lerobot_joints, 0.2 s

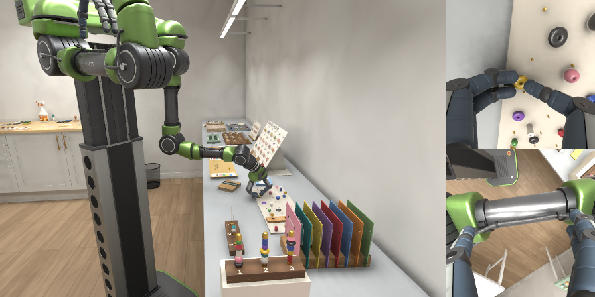R joints -2 78 129 -2 113 1, 267 -211 1560, 0 0 -100, 100 0 0, 126, tips 0 -75 146, 12 74 147, -12 74 147. L joints 23 -10 100 -22 -49 -148, 430 408 872, 6 6 -100, 68 73 8, 7, tips 0 13 130, 12 -11 131, -12 -12 131. Torso joints 762. Base. Camera 983 -590 1437, -59 76 -27, 79 61 -1
{"right_j1.pos": -2.1, "right_j2.pos": 77.7, "right_j3.pos": 129.0, "right_j4.pos": -1.5, "right_j5.pos": 113.3, "right_j6.pos": 1.0, "right_grip.pos": 100, "right_thumb_x.pos": 0.0, "right_thumb_y.pos": -74.8, "right_thumb_z.pos": 145.6, "right_index_x.pos": 11.5, "right_index_y.pos": 73.6, "right_index_z.pos": 146.7, "right_middle_x.pos": -11.5, "right_middle_y.pos": 73.6, "right_middle_z.pos": 146.7, "left_j1.pos": 23.1, "left_j2.pos": -10.4, "left_j3.pos": 100.2, "left_j4.pos": -21.9, "left_j5.pos": -49.5, "left_j6.pos": -147.8, "left_grip.pos": 6, "left_thumb_x.pos": 0.0, "left_thumb_y.pos": 12.6, "left_thumb_z.pos": 129.7, "left_index_x.pos": 11.5, "left_index_y.pos": -11.4, "left_index_z.pos": 130.7, "left_middle_x.pos": -11.5, "left_middle_y.pos": -12.5, "left_middle_z.pos": 131.0, "t1.pos": 762.0, "forward.pos": 0.0, "left.pos": 0.0, "turn_left.pos": 0.0}

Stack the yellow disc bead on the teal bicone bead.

{"right_j1.pos": -2.1, "right_j2.pos": 77.7, "right_j3.pos": 129.0, "right_j4.pos": -1.5, "right_j5.pos": 113.3, "right_j6.pos": 1.0, "right_grip.pos": 100, "right_thumb_x.pos": 0.0, "right_thumb_y.pos": -74.8, "right_thumb_z.pos": 145.6, "right_index_x.pos": 11.5, "right_index_y.pos": 73.6, "right_index_z.pos": 146.8, "right_middle_x.pos": -11.5, "right_middle_y.pos": 73.6, "right_middle_z.pos": 146.8, "left_j1.pos": 23.0, "left_j2.pos": -10.7, "left_j3.pos": 101.9, "left_j4.pos": -21.5, "left_j5.pos": -50.9, "left_j6.pos": -148.4, "left_grip.pos": 3, "left_thumb_x.pos": 0.0, "left_thumb_y.pos": 10.6, "left_thumb_z.pos": 128.7, "left_index_x.pos": 11.5, "left_index_y.pos": -10.3, "left_index_z.pos": 130.0, "left_middle_x.pos": -11.5, "left_middle_y.pos": -10.8, "left_middle_z.pos": 130.0, "t1.pos": 762.0, "forward.pos": 0.0, "left.pos": -0.3, "turn_left.pos": 0.0}
